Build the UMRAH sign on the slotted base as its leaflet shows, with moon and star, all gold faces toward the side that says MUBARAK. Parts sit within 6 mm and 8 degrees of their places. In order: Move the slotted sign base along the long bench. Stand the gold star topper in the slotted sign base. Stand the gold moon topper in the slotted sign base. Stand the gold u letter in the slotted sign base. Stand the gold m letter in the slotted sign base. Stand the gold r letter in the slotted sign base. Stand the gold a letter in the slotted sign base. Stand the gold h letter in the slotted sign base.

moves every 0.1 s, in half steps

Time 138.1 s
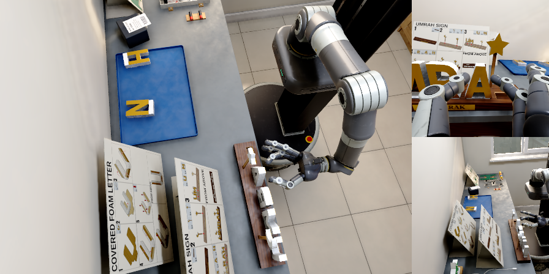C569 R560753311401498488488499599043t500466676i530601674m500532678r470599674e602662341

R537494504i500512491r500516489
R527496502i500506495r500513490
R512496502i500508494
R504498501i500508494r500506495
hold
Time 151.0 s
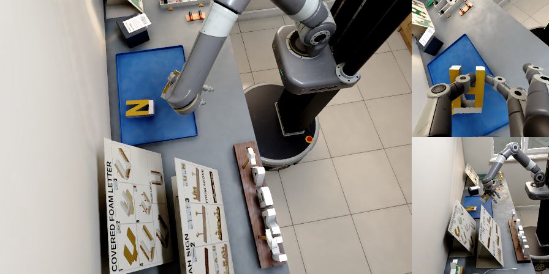C569 R480733390495576565587536465014t500480675i530596676m500517678r470595676e530627413

R574498454520470497500
R572498457520470497500
R569498461520470499500
R568498465520470499500e524500456
R568500467518470499500e522502458
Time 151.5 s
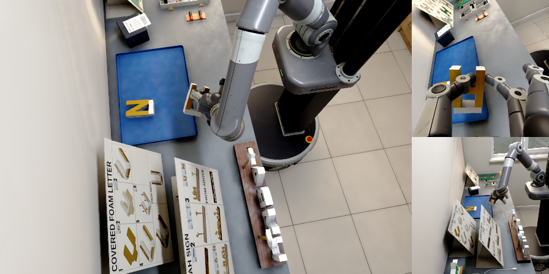C569 R499732378475563574592538499014t500480675i530596676m500517678r470595676e538625400

R564500472518470501500
R563498474518468501500
R561498474518470501500
R557500477518470501500
R554500480518468501500
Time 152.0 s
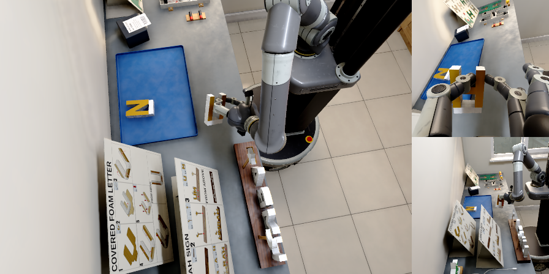C569 R515732371452549572587536533014t500480675i530596676m500517678r470595676e547625388

R552498482517468504500
R550498484517470504500
R548500485517470504500e529508465
R544500483517468504500e531510465
R542500483517468505500e537508464
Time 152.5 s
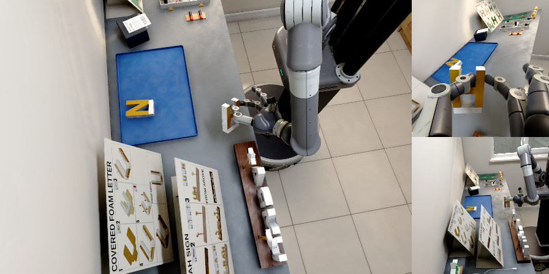C569 R527731366431537563573532561014t500480675i530596676m500517678r470595676e556626378

R542500483517468505500e539510464
R540502482515468506500
R535502480515468506500
R535500480515468508500
R533502481515468508500
